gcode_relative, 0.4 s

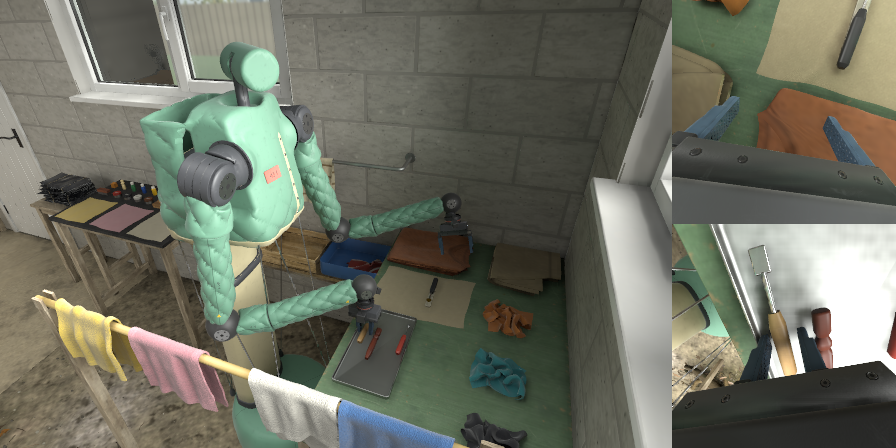R 442 -13 823, 0 0 -100, 100 0 0, 34. L 684 470 912, 26 -33 -91, -97 -9 -25, 110. Base. Camera 836 -1029 1974, -37 77 -53, 92 40 -6

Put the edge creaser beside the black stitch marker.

T1 G91 G1 X-0.2 Y0.0 Z0.3 A-0.2 B0.0 C0.0 S27.0
